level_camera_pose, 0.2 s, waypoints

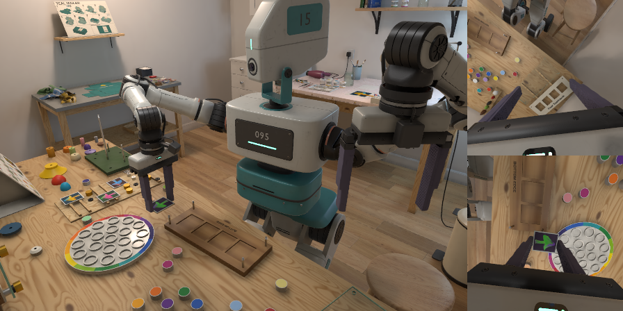R -231 523 799, -1 100 1, -67 0 -74, 63. L 248 319 470, -1 100 1, 100 1 -2, 128. Base. Camera 617, -1 43 90, 100 3 0
R442631450499600501433500426063 L562580368499600501600501498128 B500500500

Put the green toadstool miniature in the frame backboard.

R455631445500600500434500425053
